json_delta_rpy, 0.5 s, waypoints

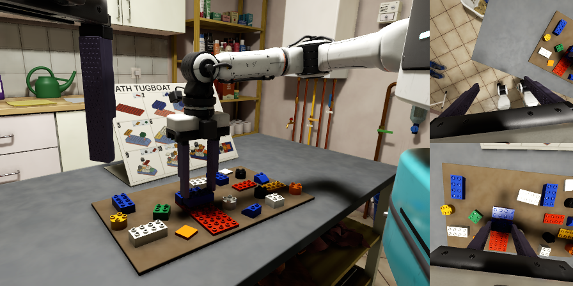R 445 -280 59, 0 0 -100, -60 -80 0, 57. L 429 99 234, 0 0 -100, 0 -100 0, 128. Base. Camera 236 251 318, 30 -92 -26, -95 -32 3

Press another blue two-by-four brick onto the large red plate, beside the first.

{"right": {"position": {"x": 2.9, "y": -2.3, "z": -8.5}, "rotation": {"roll": 0.0, "pitch": -0.1, "yaw": -0.1}, "grip": 0.36}, "left": {"position": {"x": 0.0, "y": 0.0, "z": -0.1}}, "base": {"forward": -0.1, "left": 0.0, "turn_left": 0.0}}
